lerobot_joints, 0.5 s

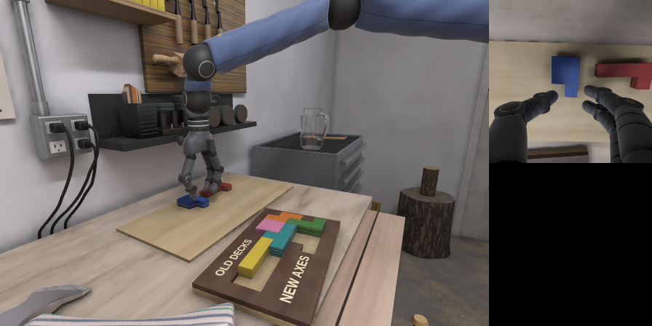R joints 108 15 -126 75 -64 24 -114, 929 -100 64, 0 0 -100, -11 -99 0, 45, tips 0 -34 177, 15 33 179, -15 33 178. Torso joints 723. Camera 456 491 329, 47 -85 -24, -88 -48 -2
{"j1.pos": 108.1, "j2.pos": 15.1, "j3.pos": -126.2, "j4.pos": 74.8, "j5.pos": -63.7, "j6.pos": 24.4, "j7.pos": -113.7, "grip.pos": 29, "thumb_x.pos": 0.0, "thumb_y.pos": -34.1, "thumb_z.pos": 176.6, "index_x.pos": 15.2, "index_y.pos": 33.0, "index_z.pos": 178.6, "middle_x.pos": -15.2, "middle_y.pos": 32.9, "middle_z.pos": 178.0, "t1.pos": 723.1}

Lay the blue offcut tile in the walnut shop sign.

{"j1.pos": 106.6, "j2.pos": 14.9, "j3.pos": -126.7, "j4.pos": 74.7, "j5.pos": -62.8, "j6.pos": 22.7, "j7.pos": -113.4, "grip.pos": 18, "thumb_x.pos": 0.0, "thumb_y.pos": -25.3, "thumb_z.pos": 176.6, "index_x.pos": 15.2, "index_y.pos": 23.8, "index_z.pos": 177.9, "middle_x.pos": -15.2, "middle_y.pos": 24.4, "middle_z.pos": 178.0, "t1.pos": 723.2}
